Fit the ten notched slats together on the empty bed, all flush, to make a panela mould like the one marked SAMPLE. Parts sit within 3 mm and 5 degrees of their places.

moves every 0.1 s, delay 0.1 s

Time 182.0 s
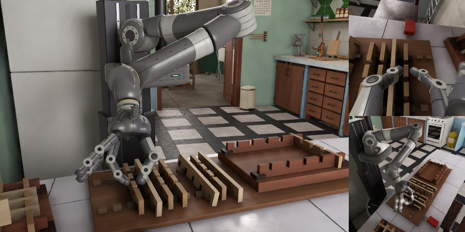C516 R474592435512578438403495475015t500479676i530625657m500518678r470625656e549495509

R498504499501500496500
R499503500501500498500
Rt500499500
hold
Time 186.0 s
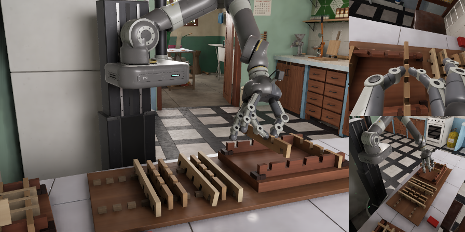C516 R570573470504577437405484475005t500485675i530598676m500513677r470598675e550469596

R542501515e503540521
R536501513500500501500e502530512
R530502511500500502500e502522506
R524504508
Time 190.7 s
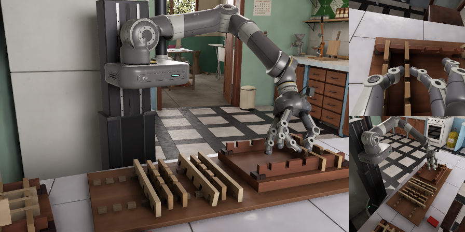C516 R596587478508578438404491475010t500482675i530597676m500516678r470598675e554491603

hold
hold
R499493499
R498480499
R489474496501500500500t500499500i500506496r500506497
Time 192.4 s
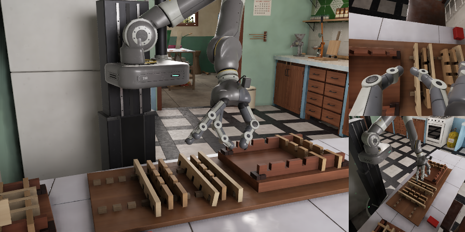C516 R540577458507585447404491474015t500479675i530624657m500518678r470624657e550456571

R452500483503501501500
R452499482503500500500
R451499482503500500500
R452500483502500501500
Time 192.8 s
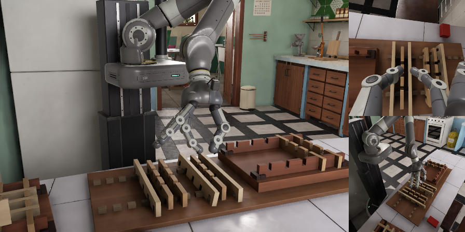C516 R518577450506587451404492474015t500479675i530624658m500518678r470624657e551457556

R454501484502500501500
R457501485503501501500
R463504486
R471508489501500500500
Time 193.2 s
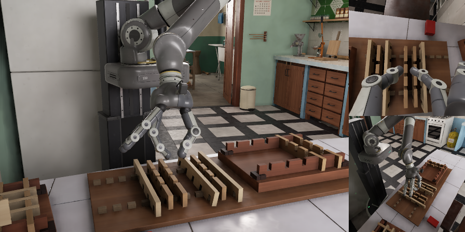C516 R498577443505589454404492474015t500479675i530624658m500518678r470624657e547457537

R482512494501500500500
R491513497
R496507499
R499502500500500501500
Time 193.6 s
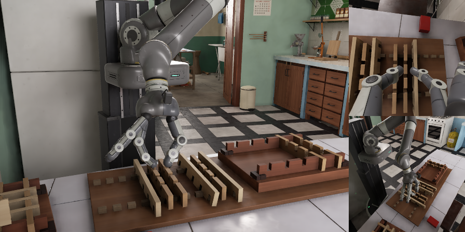C516 R491582440505589456404493474016t500479675i530624658m500518678r470624657e545461526

hold
hold
R500510500
R500519500
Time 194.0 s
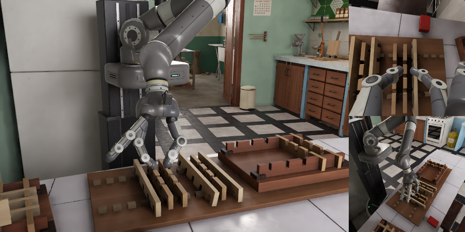C516 R491583440504589456404492474016t500480675i530624658m500518678r470624657e546462526

R500520499
R500516500
R499509501
R500505501
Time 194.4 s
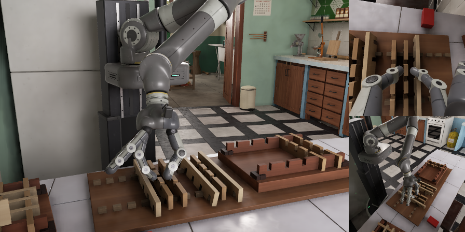C516 R491591440504590456404492474015t500480675i530624658m500518678r470624657e548469522

hold
R500501500t500499501
hold
Rt500498501
Rt500493501m500505500
Rt500491501m500506500
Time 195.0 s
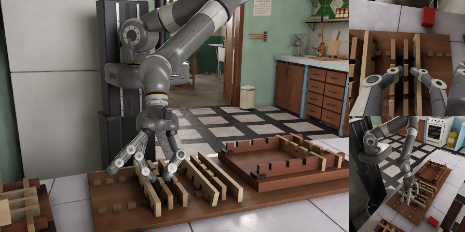C516 R491592440504589456404492474014t500481675i530624658m500518678r470624657e548470522

Rt500491502m500507501
Rt500491502m500506501
Rt500494501
R501502500m500505501
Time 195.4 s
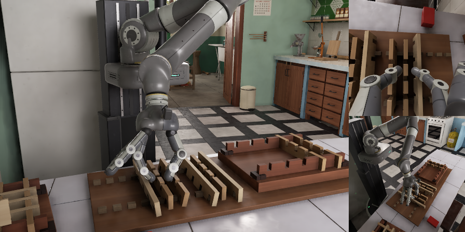C516 R491591440504589455404492474023t500476676i530624658m500522677r470624657e548470522

hold
hold
R501503500t500501501m500499501
R501504500t500503501m500497501
R501505500t500504501
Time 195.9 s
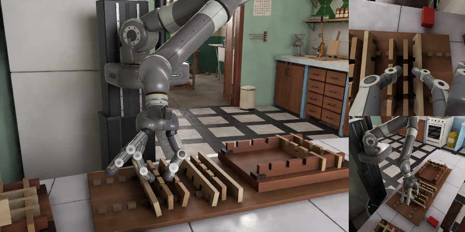C516 R491592440504589455404492474022t500477675i530624658m500522678r470624657e548471522

R500505500t500504500m500496500
R500504500t500504500m500496500
Rt500504500m500496500
Rt500504501m500497501
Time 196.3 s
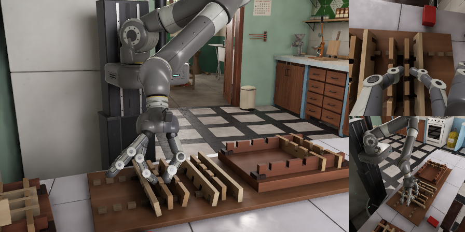C516 R491593440504589456404492474010t500482675i530624658m500516677r470624657e549472521

Rt500504499m500494498
Rt500515493i500498502m500477489r500494505
Rt500525486i500494505m500462477r500493506
Rt500521489i500490508m500467482r500492506
Rt500515493i500491507m500475488r500492506
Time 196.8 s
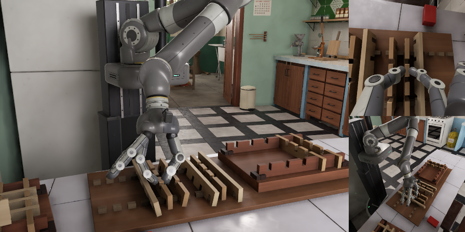C516 R491593440504590456404492474006t500485675i530622660m500514677r470620661e549472521

R500496500t500510496i500492506m500482492r500492506
R500489500i500492505r500492505
R499479500t500510495i500492505r500492505
R499468500t500511495i500492505r500492505
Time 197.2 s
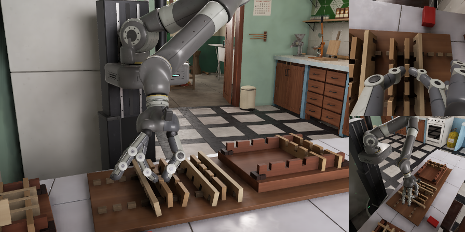C516 R491591440504589455404492474006t500485675i530611668m500514677r470611667e548470522

R508464503t500514493i500492504m500477489r500492505
R522466508t500517492m500473486r500492505
R534475513500500502500t500520490i500495502m500469483r500493504
R543487516t500522488i500495502m500465480e509491548
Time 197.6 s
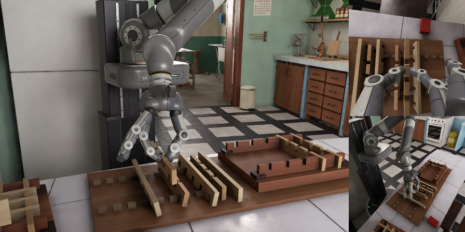C516 R495577442505589455404492474006t500485675i530601674m500514677r470601673e544456532

R548495517500500502500t500525487i500495502m500462477e510500547
R549499517500499502500t500526486m500460475e508502544
R548500518500499502500r500499500e507504541
R548500518500500502500e506506539
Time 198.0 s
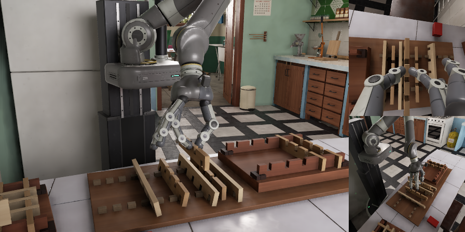C516 R515573449502589455404489474005t500485674i530596676m500514677r470597676e548454553

R549500517e506510538
R549500517500500501500r500498501
R548500518500500502500
R547500518
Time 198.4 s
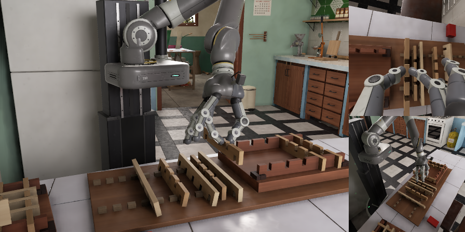C516 R537573457499589455404486474005t500486674i530595676m500514677r470596676e551458571

R548500518500500501500
R548500517500500502500e507530531
R547501517
R545501516500500501500
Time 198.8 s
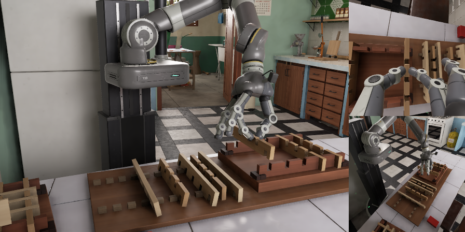C516 R559573465496589455405483474005t500486674i530595676m500514677r470594677e554469586

R540501515500500501500
R535501513
R528503510500499501500
R520506507
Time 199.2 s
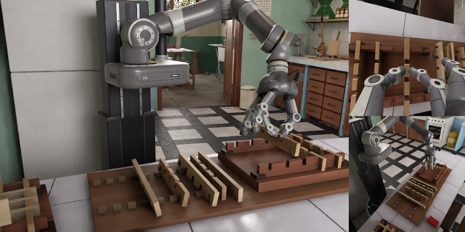C516 R577573472495589454405481475005t500486674i530595676m500514677r470594677e555479593

R512505504
R505502502
hold
hold
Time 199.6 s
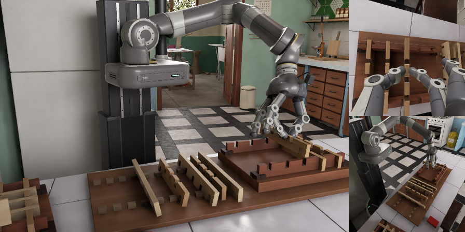C516 R583575474494589454405480474005t500486674i530595676m500514677r470594677e556483594

hold
R499501499
R499503499
R500505499
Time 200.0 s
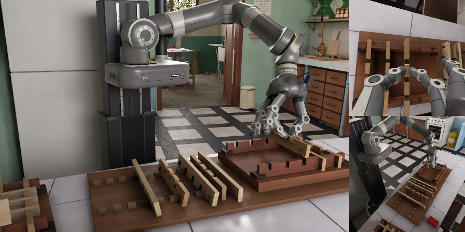C516 R583576474494589454405481474005t500486674i530595676m500514677r470594677e556483594

R500505499
R500505499
R501503500
R502501501
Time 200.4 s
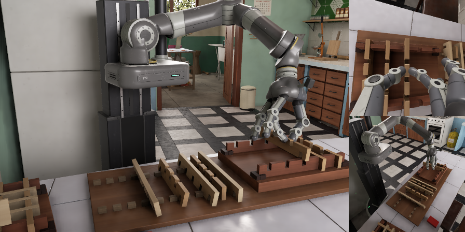C516 R583578474494589454405481474005t500486674i530595676m500514677r470594677e557484594

R502500502
R502500501
R500501500500500499500
R497503499501500497500
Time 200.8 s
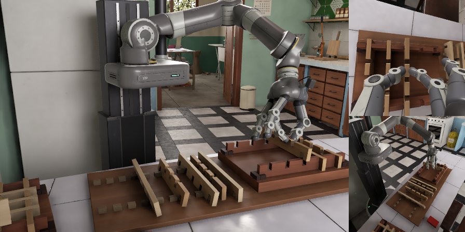C516 R584578474495589454405481474005t500486674i530595676m500514677r470594677e557484594

R496504499501500496500
R496503498501500495500
R497504499502500495500
R498504500502500496500
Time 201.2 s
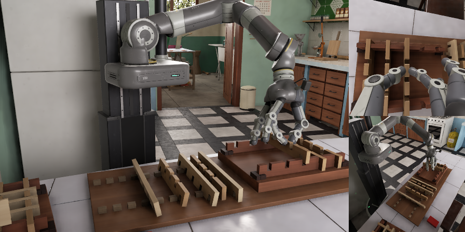C516 R583580474500590456404487474005t500486674i530595676m500514677r470594677e556481592

R499504500
R500505500
R500503499
R500501498
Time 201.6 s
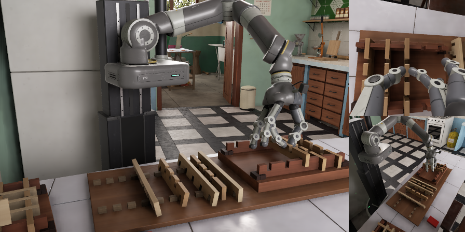C516 R583582474503590457404490474005t500486674i530595676m500514677r470594677e556479590

R500500497
R501500498
R501502499
R500503500
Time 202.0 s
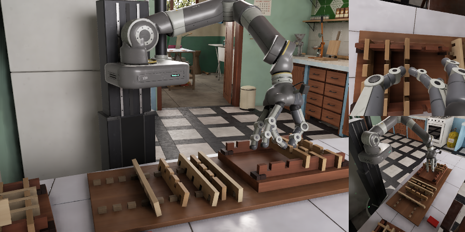C516 R583582473503590457404490474005t500486674i530595676m500514676r470594677e557480590

R499504501e501506502
R499506501
R500505500
R500505500
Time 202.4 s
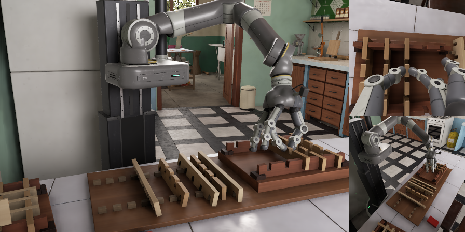C516 R583584473502590457404490474005t500486674i530595676m500514676r470594677e557482590

R500505499
R500504500
R500503500t500524487i500499501m500461476
Rt500519491i500497502m500468483r500497501
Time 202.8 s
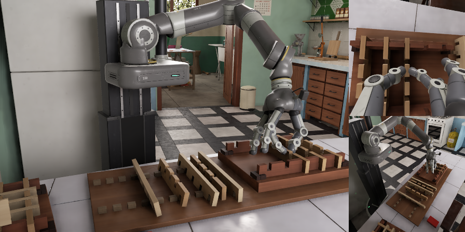C516 R583587473502590457404490474005t500486674i530595676m500514676r470594677e558483590

Rt500514494i500493503m500475488r500495502
Rt500510496i500495502m500482492r500496501
Rt500508497i500499500m500484494r500499500
Rt500504499i500502499m500493498r500501499
Rt500500499i500503499m500500499r500503499
Rt500499500m500501500
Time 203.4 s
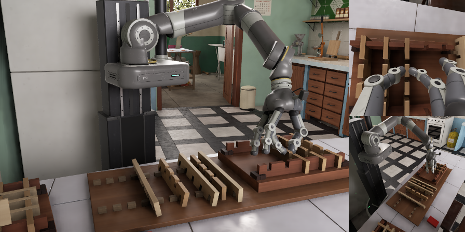C516 R583587473503590457404490474007t500484675i530591678m500515677r470591678e558483590

Rr500501500
hold
R499499500
R498489499t500500499m500499499
R495476498
R481475494499500499500
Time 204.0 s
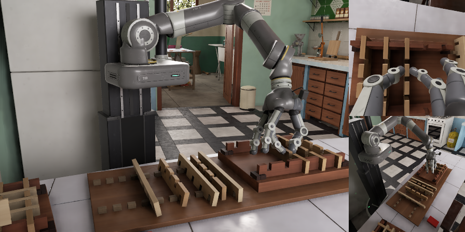C516 R583585473503590457404490473010t500483675i530593677m500516677r470593677e557482590

R464483488497500498500t500498501i500514493m500501501r500515493
R455491483497500499500t500497501i500520489m500502501r500517491
R452497483497500499500i500520489m500503501r500517491e496481485
R451500483497500499500t500497501i500516489r500515490
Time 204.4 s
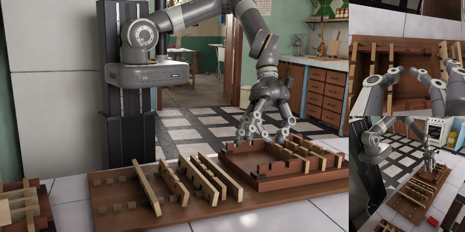C516 R569577468504589454404491474011t500482675i530604672m500516677r470603672e554471587

R451500483496500499500i500513490r500514490
R451500483496501499500i500506495e501492480
R451500483497501499500i500509492r500508493e506504482
R452500483497500499500i500505496
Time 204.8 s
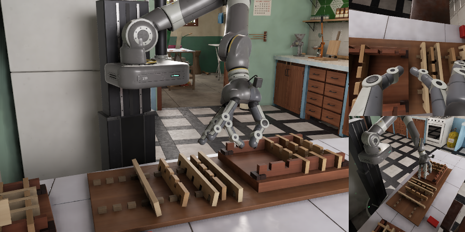C516 R547577460506586450404492474015t500480675i530619662m500518678r470620661e553464578

R452501483496500499500i500505496
R452500483496500499500
R451500483497500499500
R453501484497500499500
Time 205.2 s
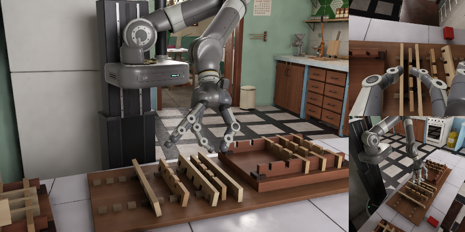C516 R526577453508583445404492475015t500480676i530624658m500518678r470624657e558471568

R455501484497500499500
R461503486497499499500
R467506489497500499500
R477511492
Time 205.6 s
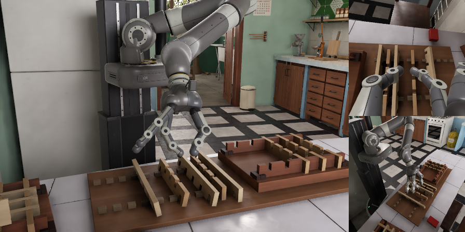C516 R506577446509581442404493474015t500480676i530623658m500518678r470625657e560478551

R487514496
R494510498
R498504500
hold
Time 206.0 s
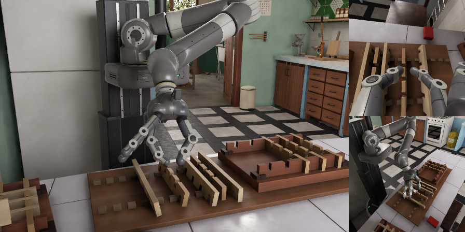C516 R499582443510580440403493475015t500480676i530623658m500518678r470625657e560485542

hold
R503511500
R505521501500499500500
R503520501
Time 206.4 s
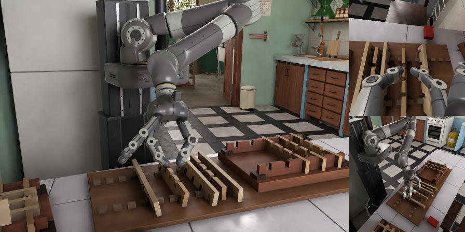C516 R499584443510580440403493475015t500480676i530623658m500518678r470625657e561487542

R501515501
R499511500
R497507499
R497505499
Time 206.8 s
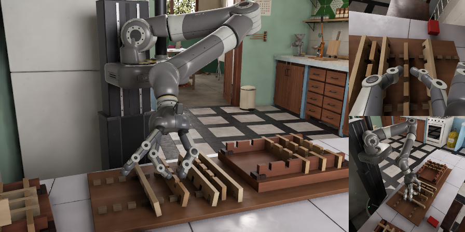C516 R500592444510580440404493474015t500480676i530623658m500518678r470625657e562494541

R497504499
R498503500
hold
hold
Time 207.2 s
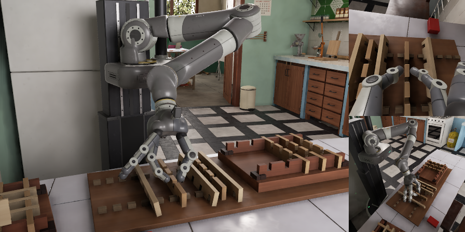C516 R499594443510580441404493474015t500480676i530623658m500518678r470625657e562496540

hold
Rt500504500m500496500
hold
Rt500504500
Rt500504500m500496500
